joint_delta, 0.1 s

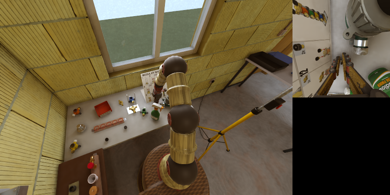R joints 18 40 20 89 6 31 -115, 612 -175 20, 1 5 -100, -100 -4 -1, 8. Torso joints 258. Base. Camera 49 160 943, 57 -23 -79, -38 -93 0

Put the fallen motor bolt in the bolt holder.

R500496499502499503500492 B500500500
